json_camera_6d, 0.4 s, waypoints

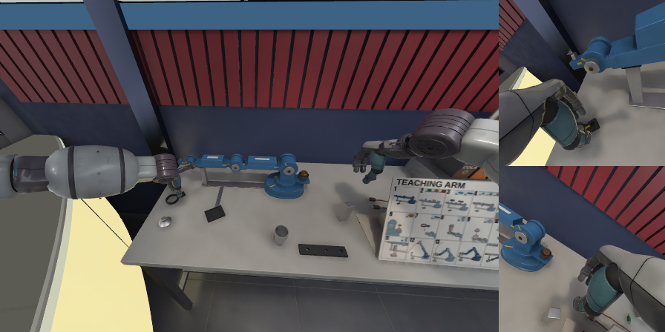R 411 27 601, 0 78 63, 7 -63 77, 37, tips 21 29 153, 30 86 154, 5 87 154. L -344 115 790, 0 78 63, 61 50 -61, 35, tips 22 -30 153, 30 -86 155, 6 -86 155. Base. Head 3 39. Camera 1483, 0 -78 -63
{"right": {"position": [0.411, 0.027, 0.601], "rotation": [-0.998, -0.042, 0.051, 0.066, -0.629, 0.775], "gripper": 0.037, "thumb": [0.021, 0.029, 0.153], "index": [0.030, 0.086, 0.154], "middle": [0.005, 0.087, 0.154]}, "left": {"position": [-0.344, 0.115, 0.790], "rotation": [0.791, -0.388, 0.473, 0.612, 0.498, -0.615], "gripper": 0.035, "thumb": [0.022, -0.030, 0.153], "index": [0.030, -0.086, 0.155], "middle": [0.006, -0.086, 0.155]}, "base": [0.000, 0.000, 0.000], "head": [0.053, 0.681]}

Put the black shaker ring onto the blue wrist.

{"right": {"position": [0.411, 0.027, 0.601], "rotation": [-0.998, -0.042, 0.051, 0.066, -0.629, 0.775], "gripper": 0.037, "thumb": [0.021, 0.029, 0.153], "index": [0.030, 0.086, 0.154], "middle": [0.005, 0.087, 0.154]}, "left": {"position": [-0.336, 0.120, 0.802], "rotation": [0.792, -0.387, 0.473, 0.611, 0.499, -0.615], "gripper": 0.035, "thumb": [0.022, -0.031, 0.153], "index": [0.030, -0.086, 0.155], "middle": [0.006, -0.086, 0.155]}, "base": [0.000, 0.000, 0.000], "head": [0.053, 0.681]}
